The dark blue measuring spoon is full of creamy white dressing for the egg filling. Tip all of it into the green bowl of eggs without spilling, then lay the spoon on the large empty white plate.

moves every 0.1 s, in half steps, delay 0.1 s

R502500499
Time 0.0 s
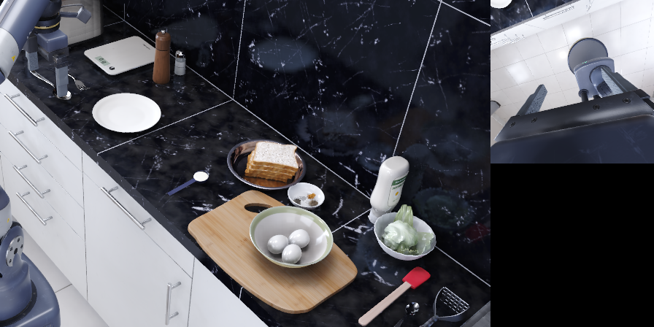C538 R422712574500600500567500426110e400679496

R508504502502500499500
R519510507504500495491
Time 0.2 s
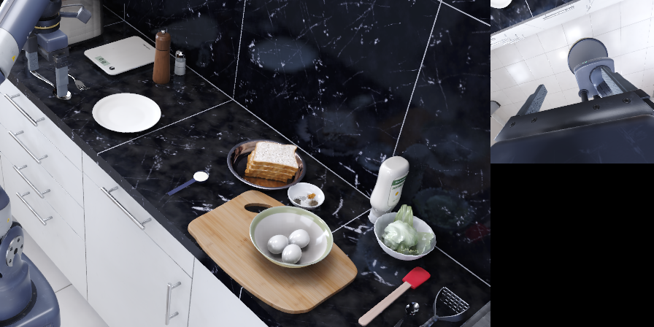C538 R423712574500600501567500426110e400679496

R540520517508502490500
R565534529512502485491
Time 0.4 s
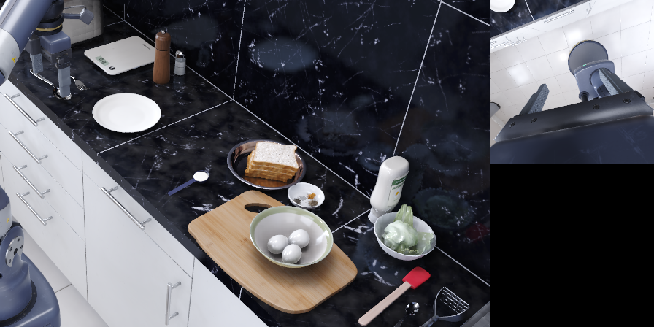C538 R427714576504600503567500426101e400679496

R584544536515502483500
R593548539517502479492
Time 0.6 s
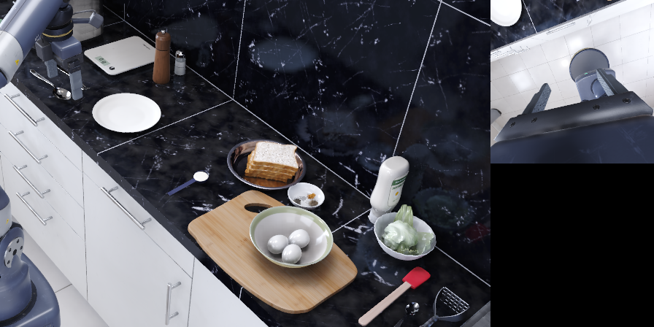C538 R436719580510599509566500425093e400679498

R597550542519502478500
R597550542519502478492
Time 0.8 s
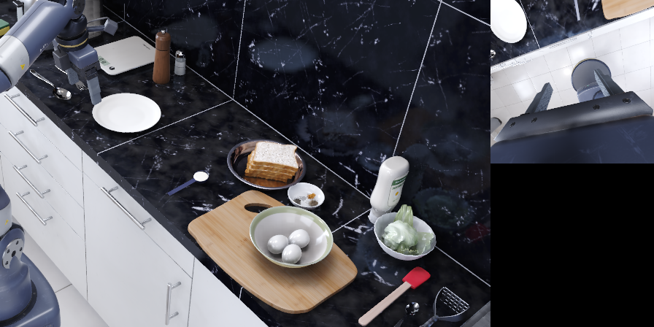C538 R443723584516598513566500425085e400679499

R598550541520504475500
R598550541520504475491
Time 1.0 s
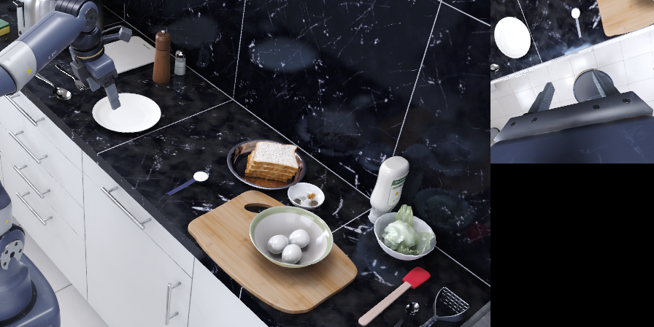C538 R456730589526594521565499424077e401678502

R598550543521502477500
R598548543519502478492
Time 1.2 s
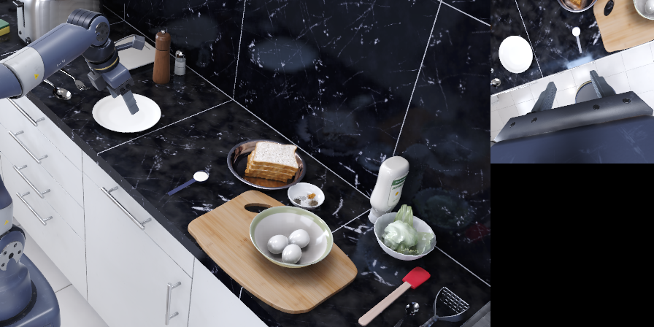C538 R465735593532591526564499423068e402678504

R597548542518502476500
R596548540520502475493
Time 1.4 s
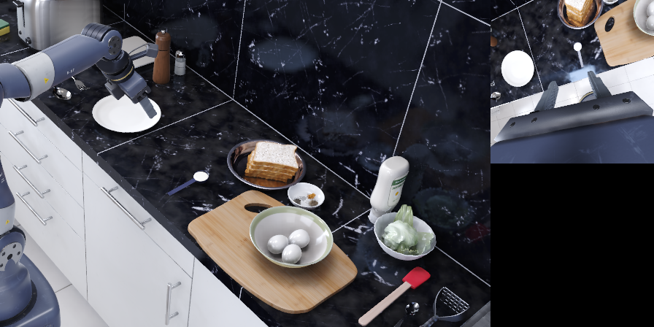C538 R475740598539586532563500423060e404678508

R593544539521504477500
R586542537517504479500
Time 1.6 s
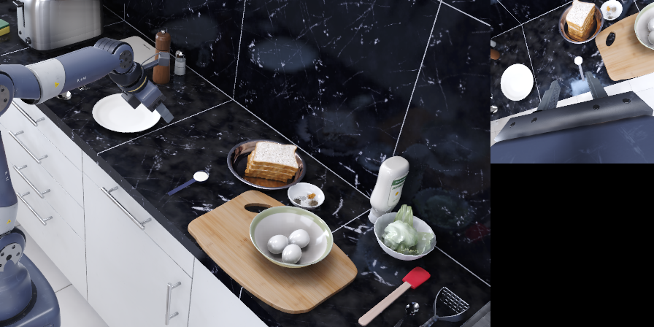C538 R485745602547580537563500422053e407678513

R566534528513502484500
R545522518509500489500
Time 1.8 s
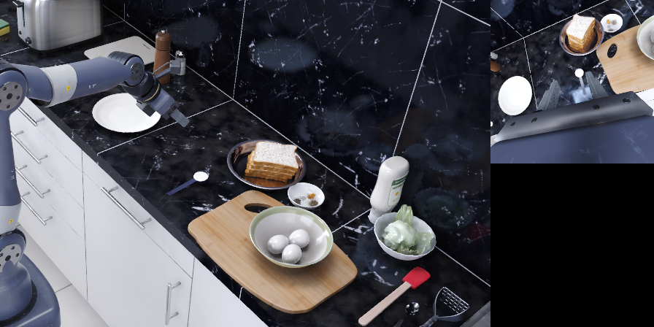C538 R495751607553574542561500421053e413680520

R524508508506500491500
R508502502502500496497
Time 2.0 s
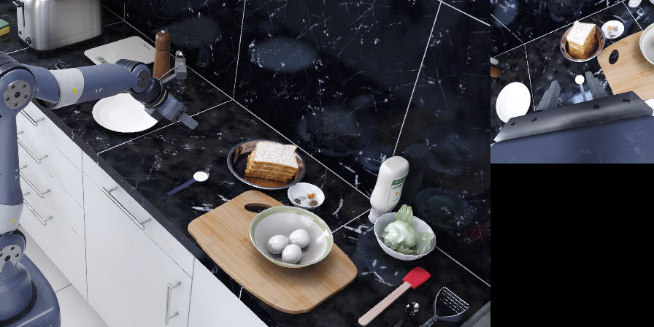C538 R499752608556571543562500421053e415680521

hold
hold
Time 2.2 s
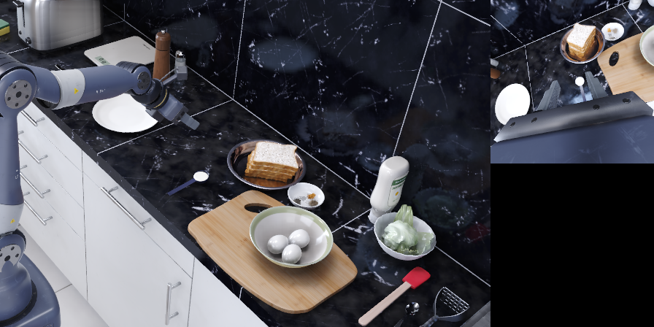C538 R499752608556571543562500421050e415680521

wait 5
R501498497
hold
hold
hold
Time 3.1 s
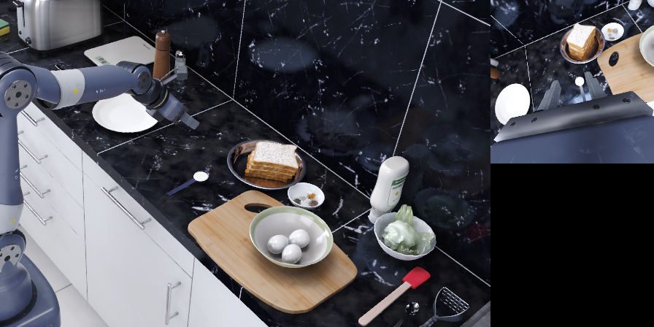C538 R499752608556571543562500421050e415680521

R499502498
R499510498e500512500
R500522500e500524500
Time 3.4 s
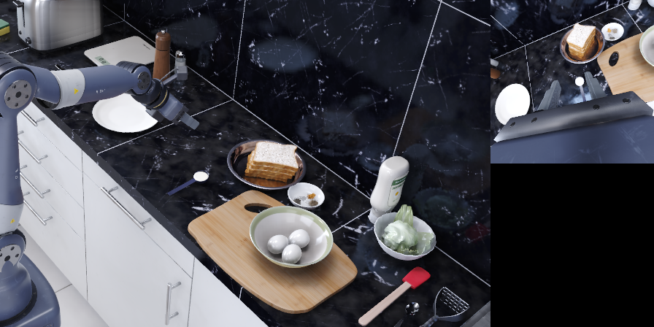C538 R499752608556571543562500421050e415680521

R502532499e500536500
R501542497e500540500
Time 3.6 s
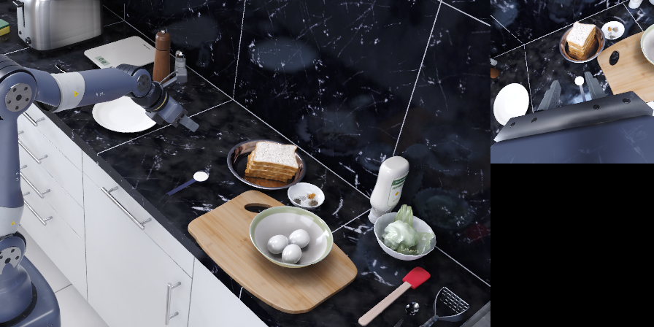C538 R499754608556571543562500421050e415682521

R501550497e501542502
R499550498e501542502
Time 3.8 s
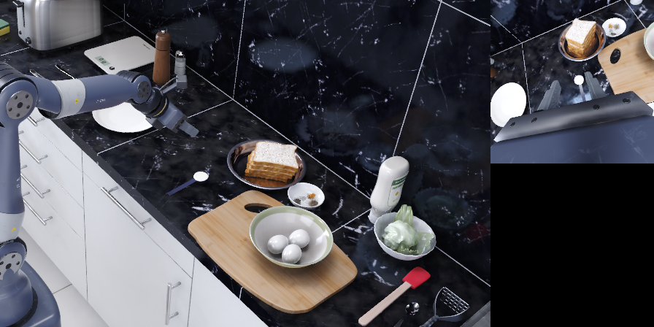C538 R499761608556571543562500421050e415689522

R499542498e500542500
R499542498e500542500
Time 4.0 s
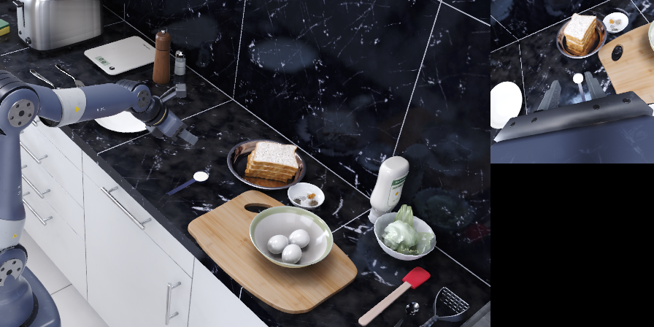C538 R499766608556571543562500421050e415694522

R500538500e500542500
R502540499e500542500
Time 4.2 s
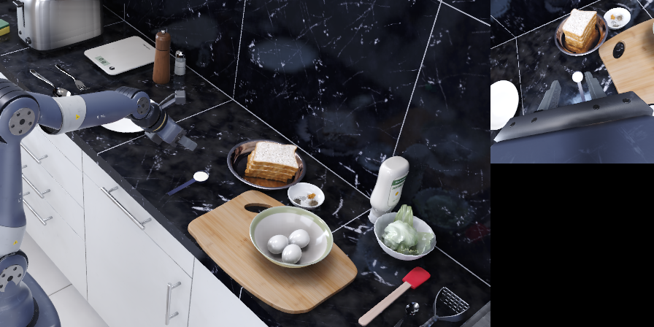C538 R499770608556571543562500421050e415696522

R501540497e500542500
R501542497e500542500
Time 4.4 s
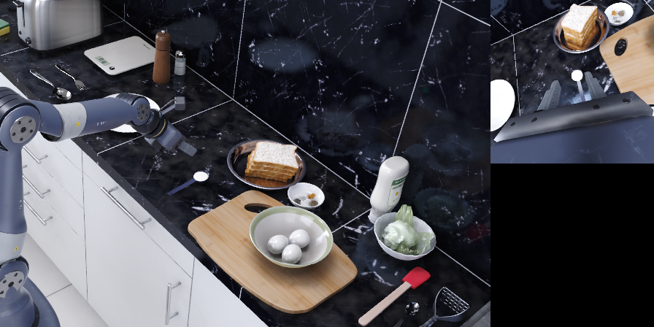C538 R499775608556571543562500421050e415703522

R499540498e500540500
R499538498e500540500
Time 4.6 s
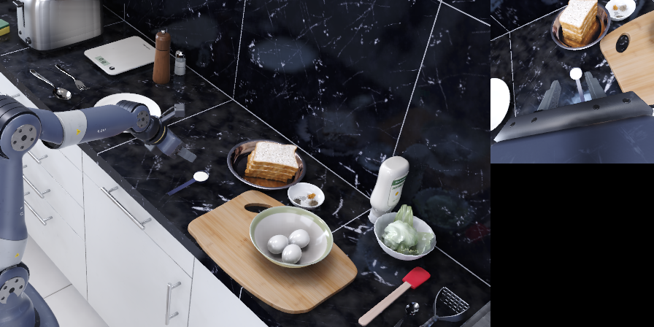C538 R499780608556571543562500421050e415708522

R499540498e500540500
R499540498e500542500
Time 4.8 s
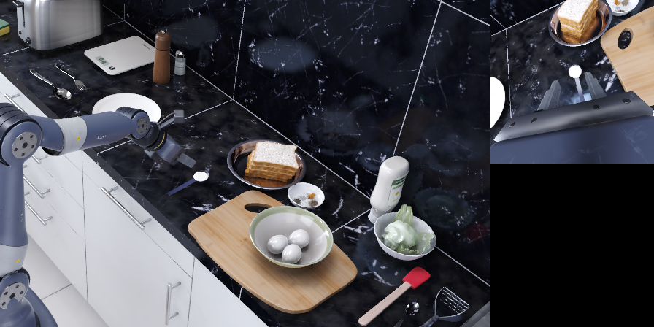C538 R499784608556571543562500421050e415712522

R500540500e500542500
R502540499e500542500
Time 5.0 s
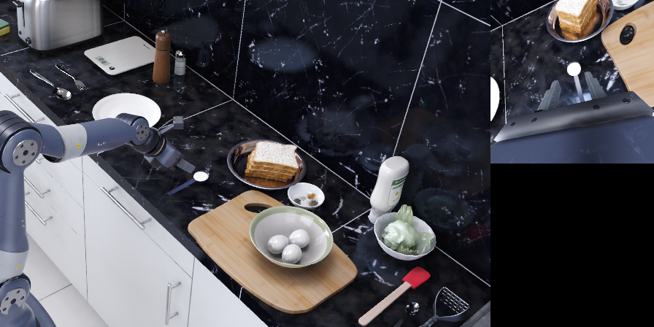C538 R498789608556571543562500421050e415717522

R501540497e500540500
R499538498e499540498
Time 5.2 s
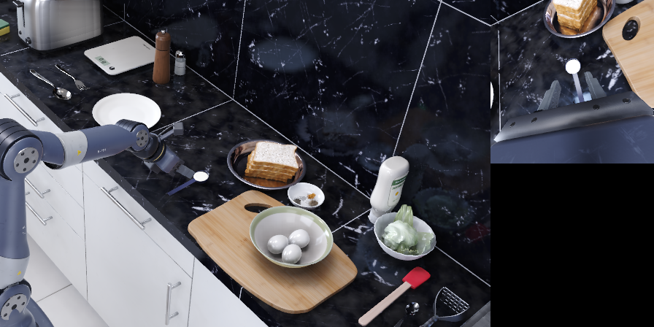C538 R499792608556571543562500421050e415719522

R499532498e498540497
R500520500e498534497
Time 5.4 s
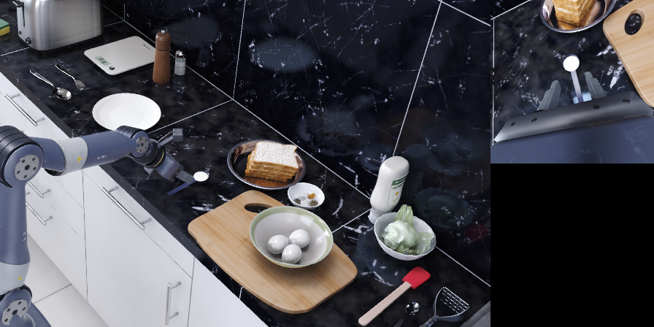C538 R498798608556571543562500421050e415725522

R502508499e499518498
hold
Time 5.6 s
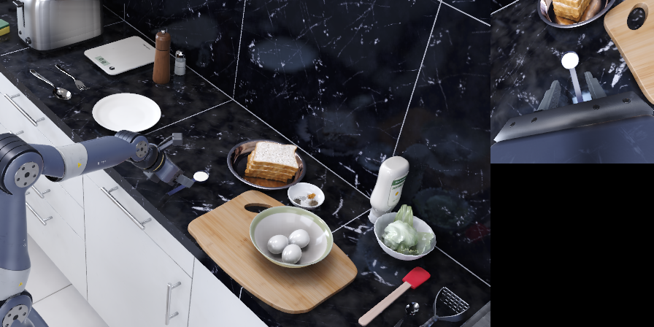C538 R499799608556571543562500421050e415727521

hold
hold
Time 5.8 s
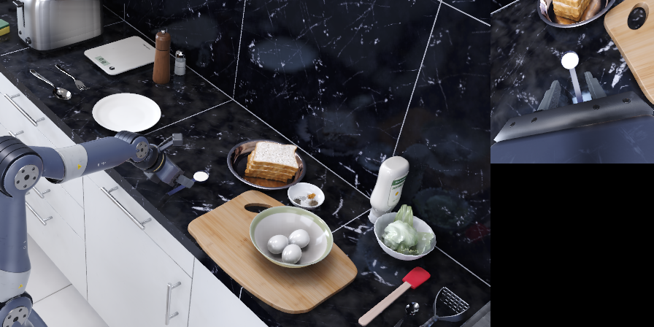C538 R499799608556571543562500421050e415728521

hold
R506506501500500500480
R511512505
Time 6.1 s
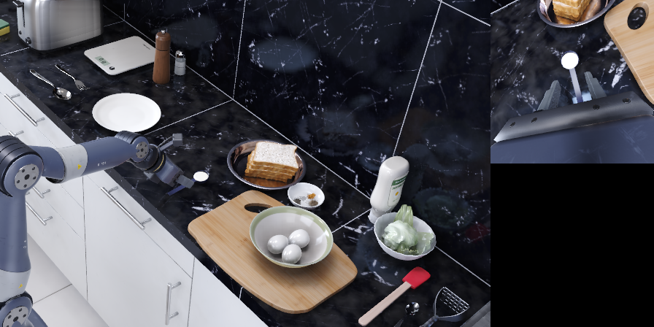C538 R499799608556571543562500421050e415728521

R518518510
R521520510
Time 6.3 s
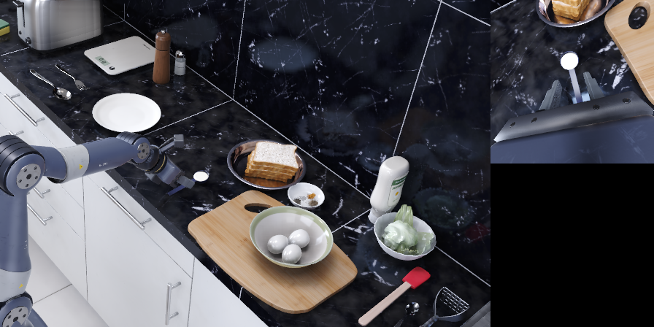C538 R500801609556571543562500421037e417728524

R514518507
R507512503502498499500
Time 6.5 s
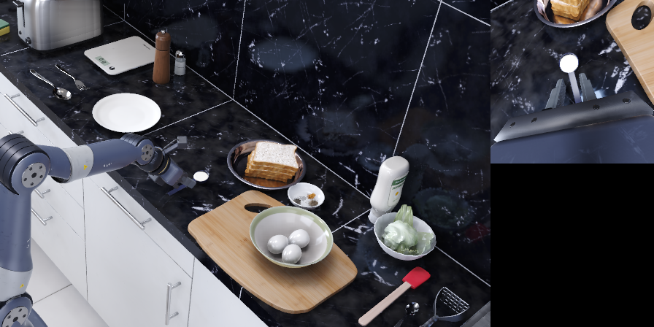C538 R503804610556571543562500421030e419729525

R502508499
R499506498501500502470
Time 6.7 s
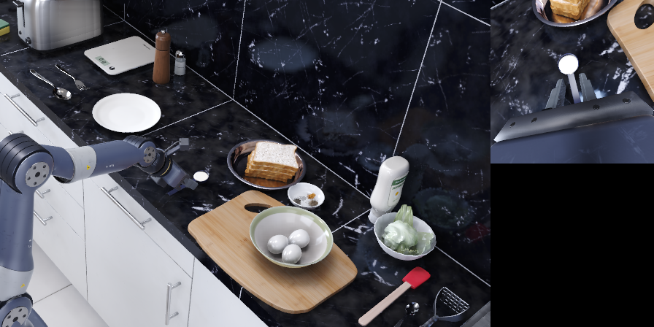C538 R503804610556571544562500422030e419729526

R499500498499500503500
R499496498496500505500
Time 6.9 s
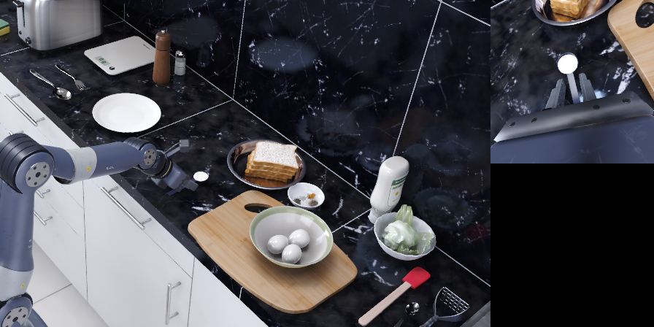C538 R503805610555571544562501422022e420729526

R493494493488500515500
R485490488482500524500
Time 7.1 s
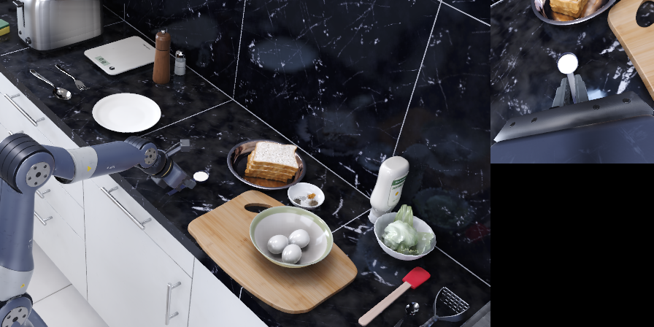C538 R503805610554572543562500422013e420729526

R483490485484500520500
R483492485491500511500
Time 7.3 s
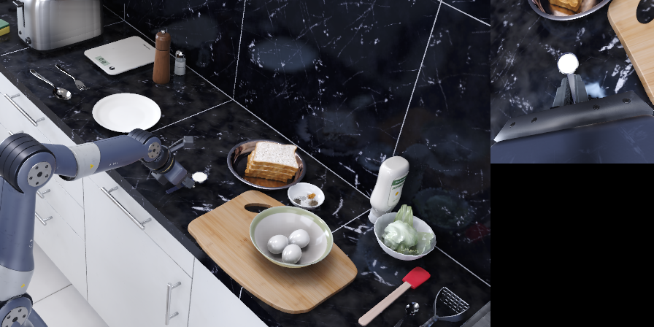C538 R501804609548579538562500422012e420729527

R484490487496500505500
R485486488
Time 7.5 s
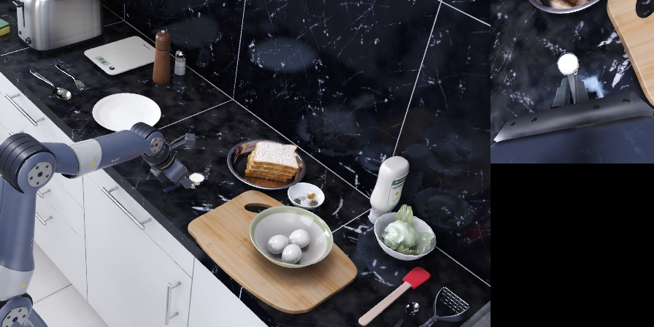C538 R499803607544583535562500422012e420729526

R488474489
R492462491
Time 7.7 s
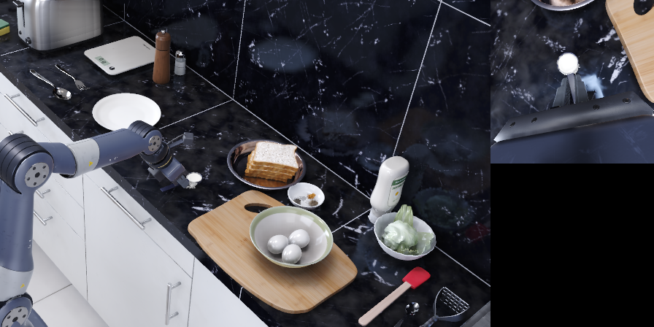C538 R498802606543583534562500422012e419729525

R497454495
R498452497
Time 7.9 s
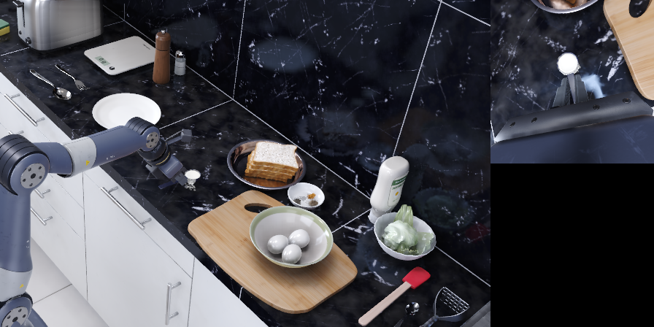C538 R497797605543583534562500422012e417728523

R498462497
R499474498
